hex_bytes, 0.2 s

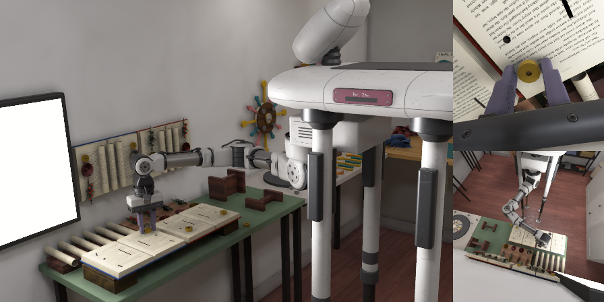R -296 638 1498, 0 100 0, -87 0 -49, 30. Base. Camera 723, -1 25 97, 100 5 0

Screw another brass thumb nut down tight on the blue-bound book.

8008008008027FE670D3F800800800
